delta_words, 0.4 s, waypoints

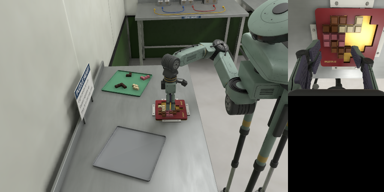R 102 782 1028, 0 100 0, 3 0 100, 63. Base. Camera 1712, -3 58 82, 100 5 0

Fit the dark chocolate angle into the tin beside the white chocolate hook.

R away 1 tipaway 0 B498461500
